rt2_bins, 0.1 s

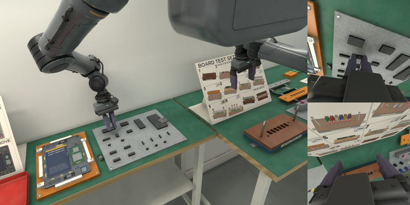R 239 -350 175, 1 -20 -98, -4 -98 20, 94. L 419 252 40, -24 -3 -97, 13 -99 0, 17. Base. Camera -362 405 587, 78 -38 -49, -46 -89 -6

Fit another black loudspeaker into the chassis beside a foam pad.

0 128 128 128 128 128 128 0 128 128 128 128 128 128 220 128 128 128
